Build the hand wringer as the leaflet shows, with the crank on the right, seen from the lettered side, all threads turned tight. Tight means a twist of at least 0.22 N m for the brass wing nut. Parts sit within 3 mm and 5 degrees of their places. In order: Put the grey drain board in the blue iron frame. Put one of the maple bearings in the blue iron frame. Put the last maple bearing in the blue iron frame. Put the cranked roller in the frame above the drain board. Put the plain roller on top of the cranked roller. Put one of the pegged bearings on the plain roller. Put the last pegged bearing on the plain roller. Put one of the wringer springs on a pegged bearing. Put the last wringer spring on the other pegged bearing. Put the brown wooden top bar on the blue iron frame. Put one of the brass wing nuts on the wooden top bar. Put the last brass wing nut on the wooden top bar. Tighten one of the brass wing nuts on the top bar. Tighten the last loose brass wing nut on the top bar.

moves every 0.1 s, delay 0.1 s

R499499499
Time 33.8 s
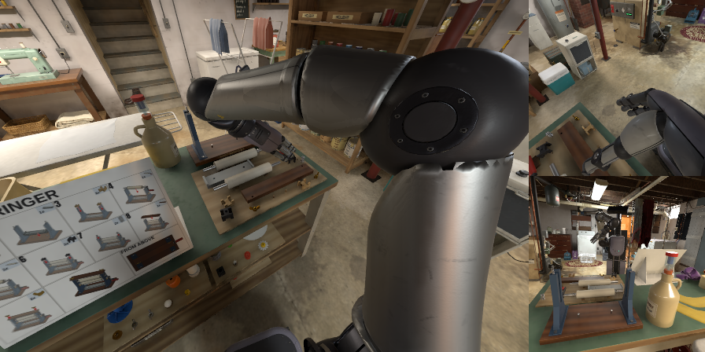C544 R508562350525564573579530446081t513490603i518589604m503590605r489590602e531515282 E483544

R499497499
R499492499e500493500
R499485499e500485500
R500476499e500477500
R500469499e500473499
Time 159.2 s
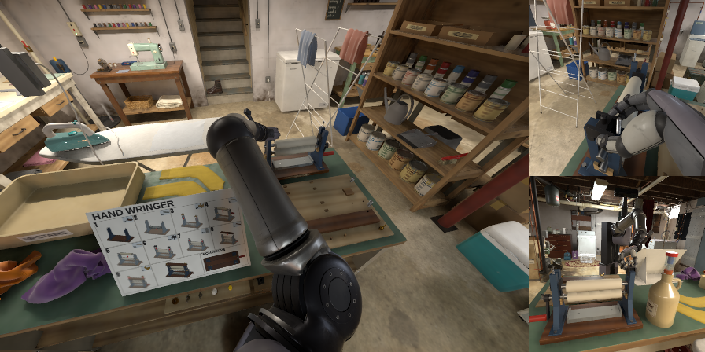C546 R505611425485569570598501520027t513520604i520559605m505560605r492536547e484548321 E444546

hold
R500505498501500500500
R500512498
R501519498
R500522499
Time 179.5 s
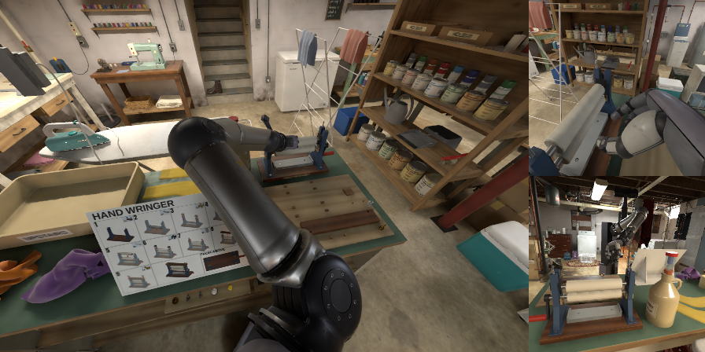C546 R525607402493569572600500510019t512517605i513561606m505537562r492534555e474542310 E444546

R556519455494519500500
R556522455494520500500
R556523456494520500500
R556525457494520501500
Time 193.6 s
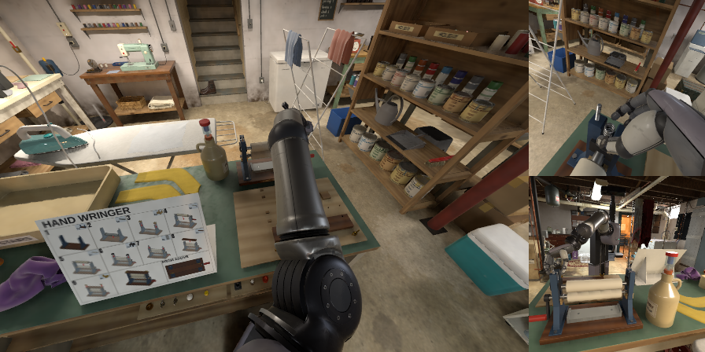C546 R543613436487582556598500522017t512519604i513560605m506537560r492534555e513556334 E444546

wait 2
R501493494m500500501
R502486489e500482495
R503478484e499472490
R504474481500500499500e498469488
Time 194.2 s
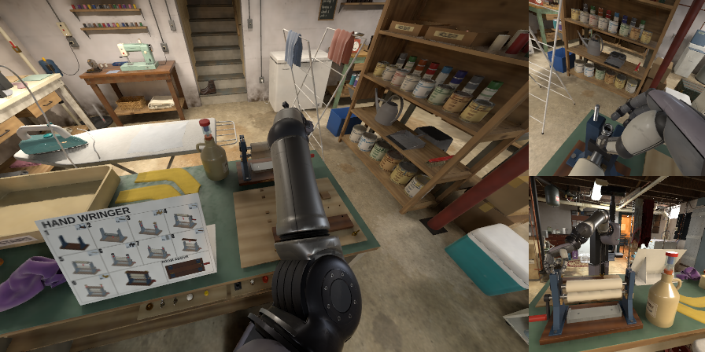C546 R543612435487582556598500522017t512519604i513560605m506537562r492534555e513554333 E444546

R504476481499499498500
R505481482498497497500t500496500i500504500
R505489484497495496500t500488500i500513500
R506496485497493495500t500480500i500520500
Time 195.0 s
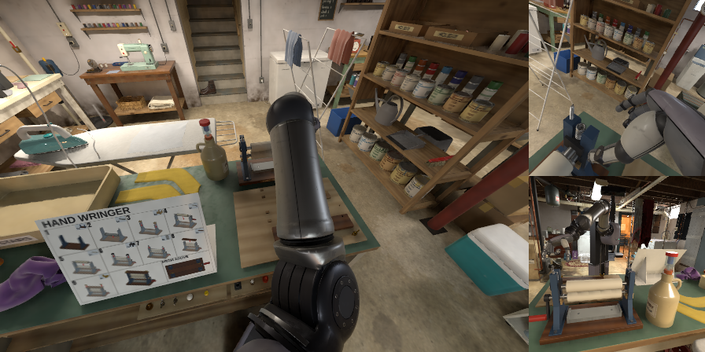C546 R547605425488585551595494532046t512500605i513579606m506537562r492534555e512540327 E444546

R510522474491480489500
R510524472491479488500
R510524469491479489500
R509524467491479489500
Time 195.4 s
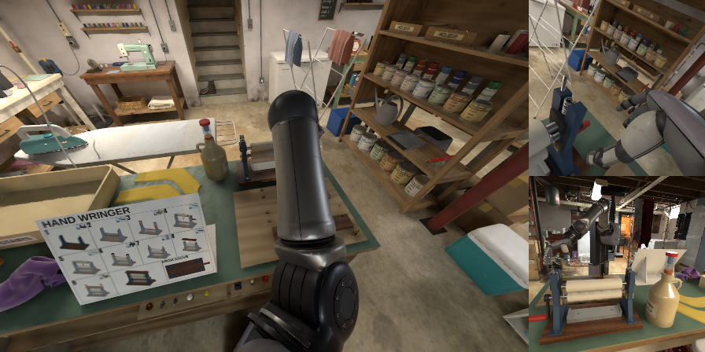C546 R550612418489591541585487551048t512498604i513580605m506537562r492534555e513538326 E444546

R508524464491479490500
R508524462491478490500
R507523459491478491500
R507522456491478491500e490503500
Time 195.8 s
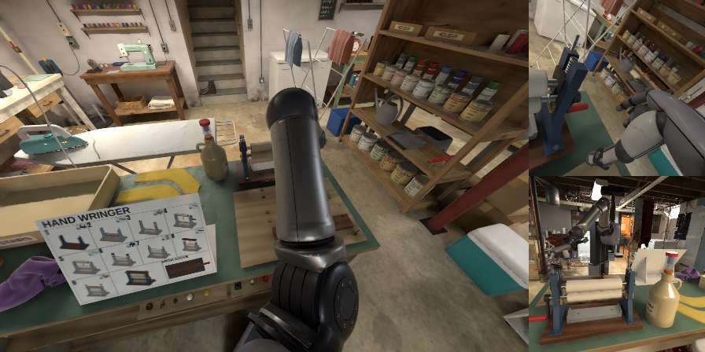C546 R553619407492595530569483571048t512498604i513580605m506537562r492534555e512537325 E444546

R505521453492477492500
R504521450492477492500
R503520447492477493500
R502518444492477494500
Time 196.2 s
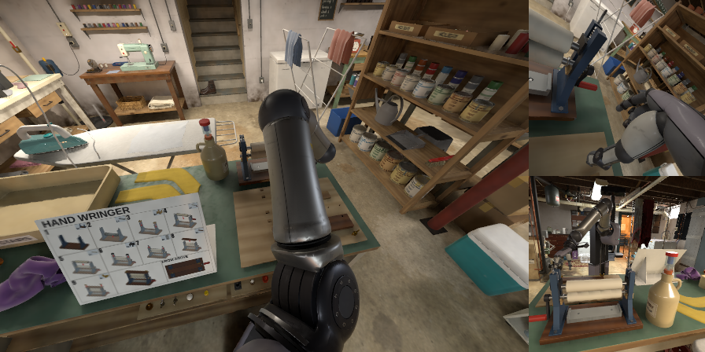C546 R555626393496598520548485587048t512498604i513580605m506537562r492534555e508538325 E444546

R500517440493476495500
R498515437494476496500
R496514434495476496500
R493513432496476497500
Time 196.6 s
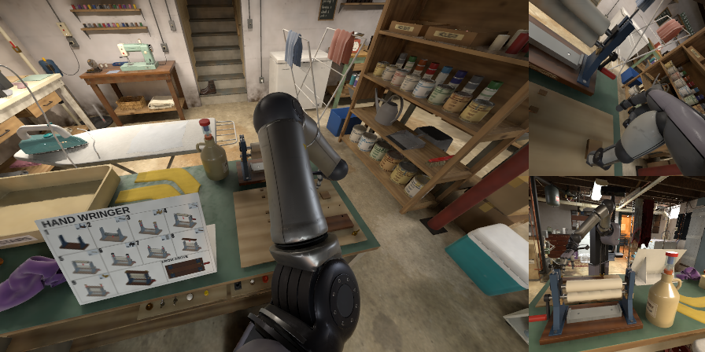C546 R556632375498599511523490597048t512498604i513580605m506537562r492534555e506539326 E444546

R491514433497477497500
R489515437499479498500
R489515447500482499500
R490516456500486500500
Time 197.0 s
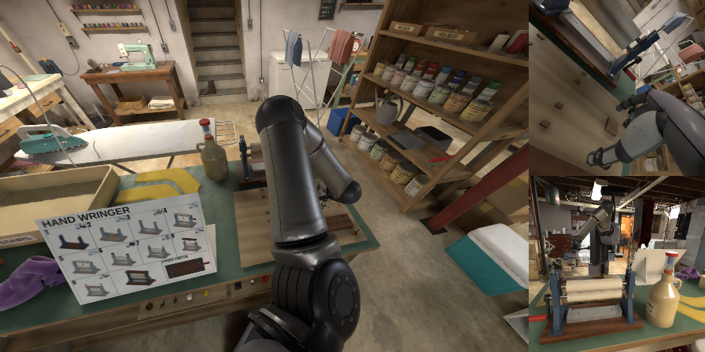C546 R554637354500600507498493600048t512498604i513580605m506537562r492534555e507541327 E444546

R491521465500489500500
R491527471501491500500
R493530480
R495529487501496500500
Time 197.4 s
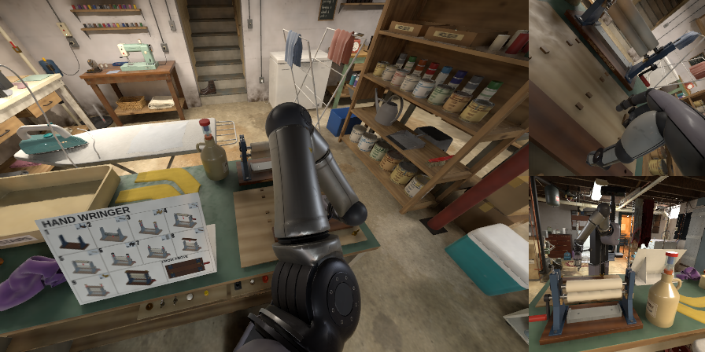C546 R551643342499600508484492598048t512498604i513580605m506537562r492534555e513546330 E444546

R497520493
hold
hold
R499501499
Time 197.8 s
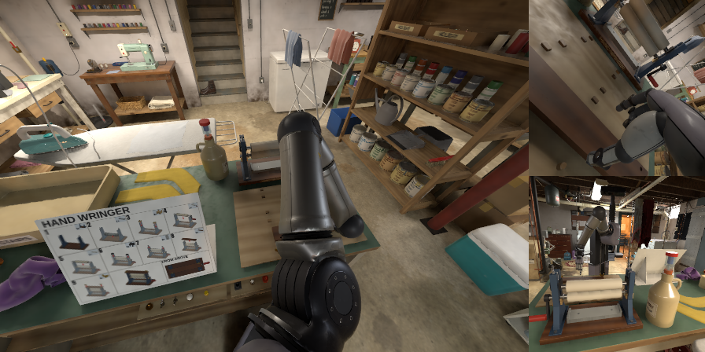C546 R550651339499600509480491598048t512498604i513580605m506537562r492534555e518551332 E444546

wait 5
R500500500
hold
hold
hold
hold
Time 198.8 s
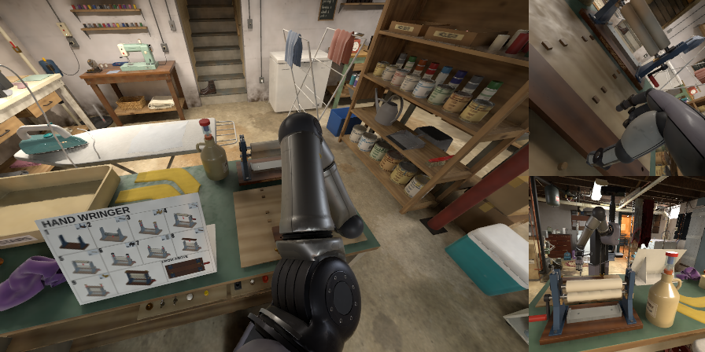C546 R550651339499600509480491598048t512498604i513580605m506537562r492534555e519551333 E444546

R499499499t500499500i501502500m499500504
Rt500497500i503505500m499503519
Rt500494499i506507499m499522536
Rt500493499i506507499m500544538
Rt500494499m500548525
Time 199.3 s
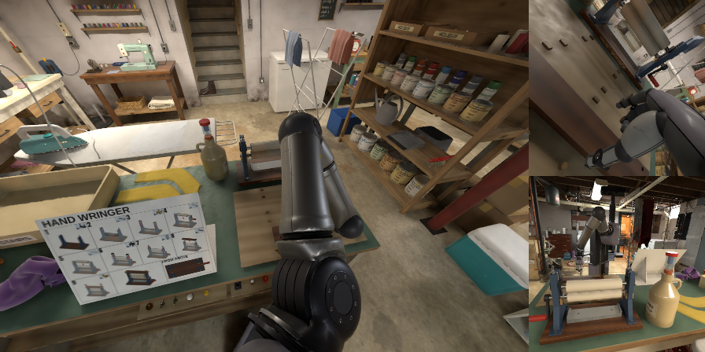C546 R550651339499600509480491598058t512494604i517586605m504545589r492534555e519551333 E444546

Rm502536508
hold
hold
Rm500502500
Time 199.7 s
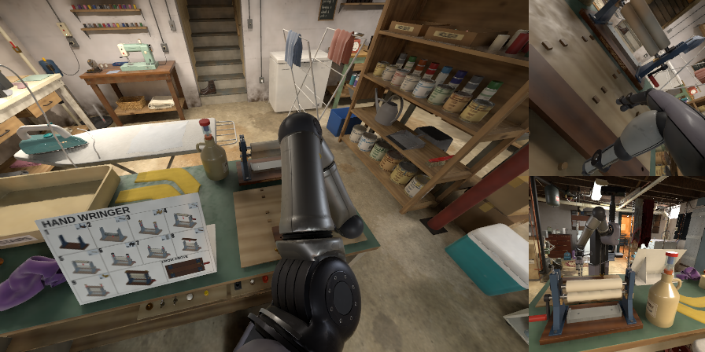C546 R550651339499600509480491598081t512489603i519589604m505588605r492534555e519551333 E444546

R499501500t500509501i500495501m500494500
R499505500t500505501
R499510500t500507501i501493501
R499513501t500502500i501497500m500499500
R499514501t500509501i500496501m500496501r500500499
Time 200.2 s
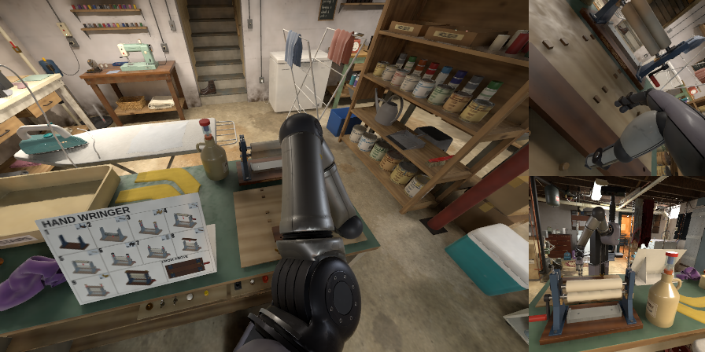C546 R550653339499600509480491598076t512495604i520584605m506583605r492534555e519552333 E444546

R499514501t500501500i500499500m500499500r500499500
R499514501t500509501i500495501m500494500r500500499
R499515501t500499500i500501500m500499500r500500501
R499515501t500498499i500500499
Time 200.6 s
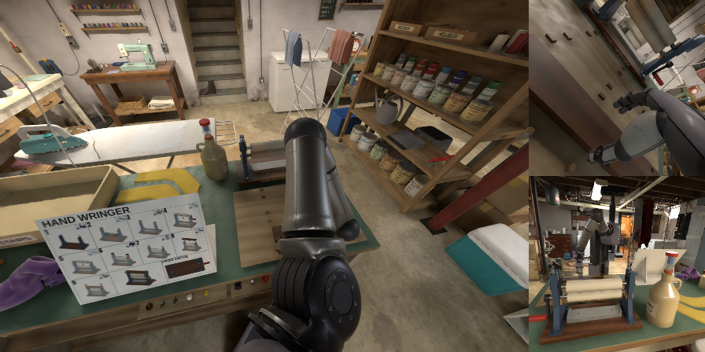C546 R550657339499600509480491598067t512500605i520580606m505581605r492533555e522555334 E444546

R499515500t500496499i500501499
R499513501t500502499i500497499m500495500
R499509500t500505500i500495500m500495500
R499505500t500506500i500494500m500495500
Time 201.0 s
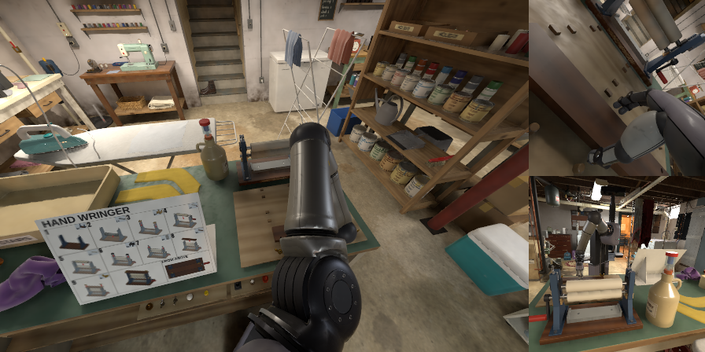C546 R550662340499600509480491598067t512500604i520579605m505579605r492534556e526558334 E444546

Rt500506500i500494500m500495500
Rt500506500i500495500m500495500
Rt500501500i500494500m500495500
Rt500506500i500497500m500498499r500500499
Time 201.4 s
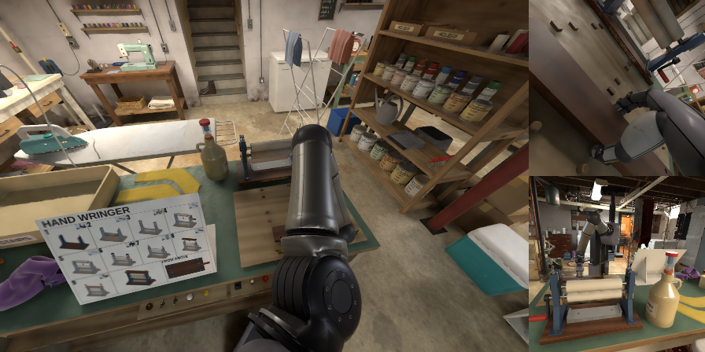C546 R550664340499600509480491598055t513505604i520572605m505573605r492534556e527559334 E444546

Rt501516499i499493500m500494499r500500498
R499500499t501525497i499490499m500491498
Rt502526497i499489500m500490499r500500497
Ri499487499m499488498
Rr500500498
Rt502525496r500500498
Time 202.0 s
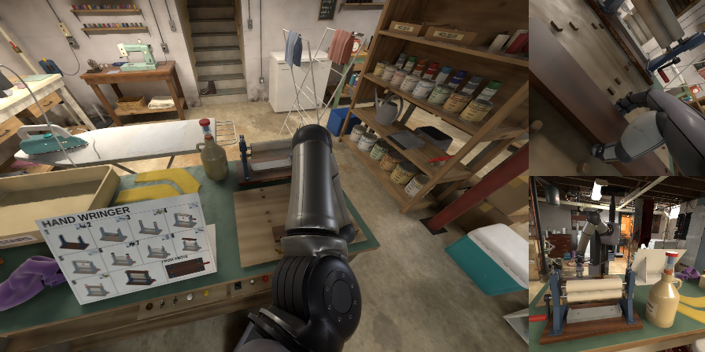C546 R550664340499600509480491598053t512507604i520572605m505572605r492534552e527559335 E444546

R500498500m500488498r500500498
R500492500
R500484500r500500498
R499474500
R498463501
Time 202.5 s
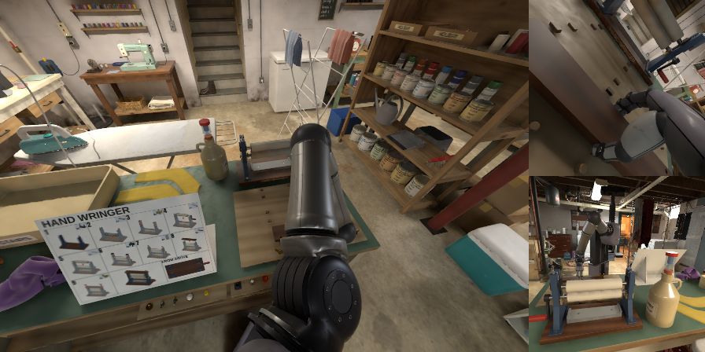C546 R550662340499600508480492598053t513507604i520572605m505572605r492534550e525558334 E444546

R496452505t501525496r500501498
R494444511
R490440520
R487439527
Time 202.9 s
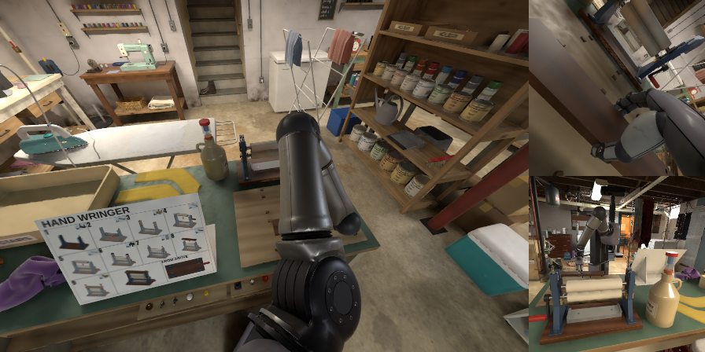C546 R549649342499600509480491598053t513507605i520572605m505572605r492535548e515549332 E444546

R483441534r500501499
R481444540500500500500
R479448545
R477451549
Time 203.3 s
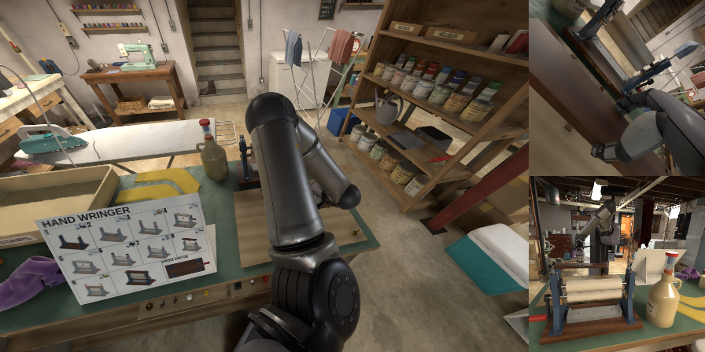C546 R544631351498600508480492598053t512507604i520572605m505572605r492536547e501537323 E444546

R476455552
R475458554
R474461556
R472463557
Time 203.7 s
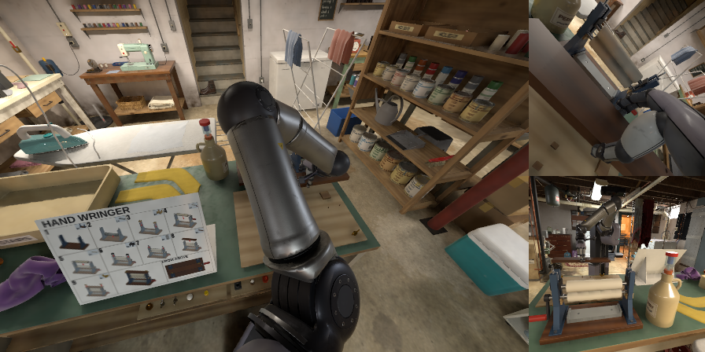C546 R537617367498600508480492598053t512507604i520572605m505572605r492536547e493531315 E444546

R472466558501499500500
R471468559
R471471560
R471474561
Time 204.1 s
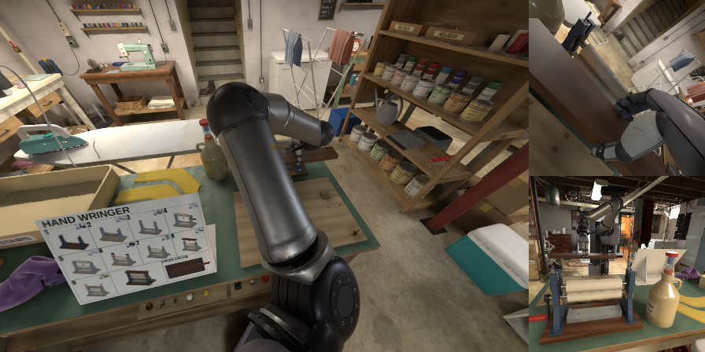C546 R529607386498600508479492597053t512507604i520572605m505572605r492536547e490531314 E444546

R471477562
R471479562
R471483561
R472487558
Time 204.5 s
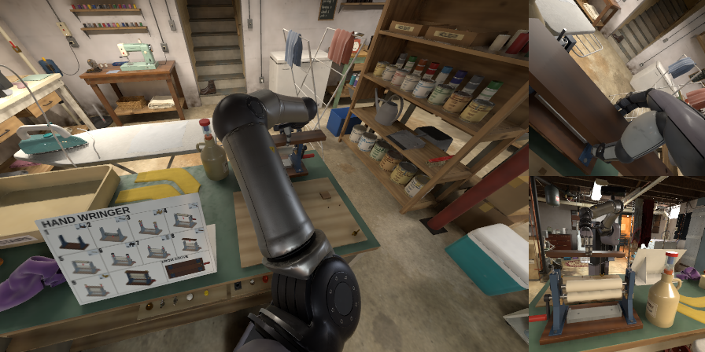C546 R520600405499600508479492597053t512507604i520572605m505572605r492536547e490538319 E444546

R476492550
R480497542
R485504532
R489508523
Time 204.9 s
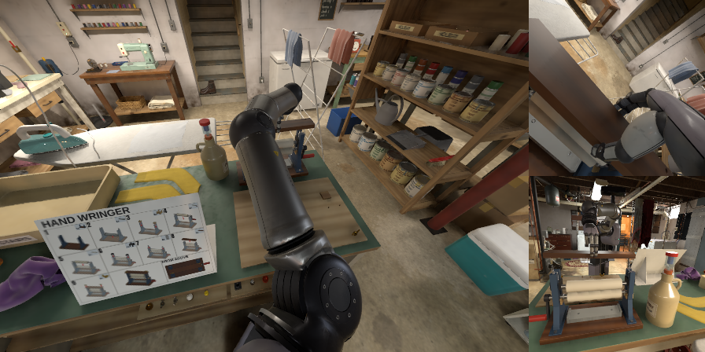C546 R512597423499600508479492597053t512507604i520572605m505572605r492536547e495548327 E444546

hold
R497503505
hold
hold
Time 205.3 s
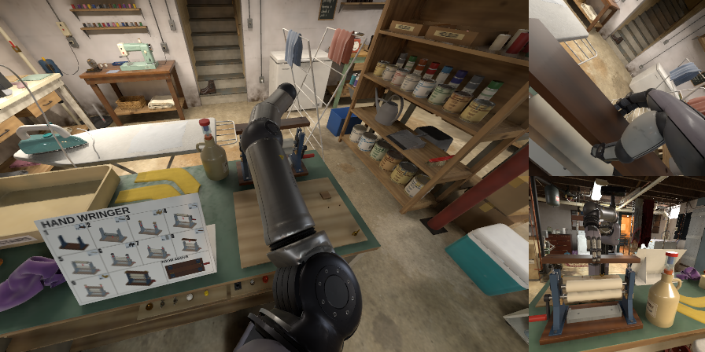C546 R509599429499600508479492597053t512507604i520572605m505572605r492536547e499555330 E444546

hold
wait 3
R501497497
hold
hold
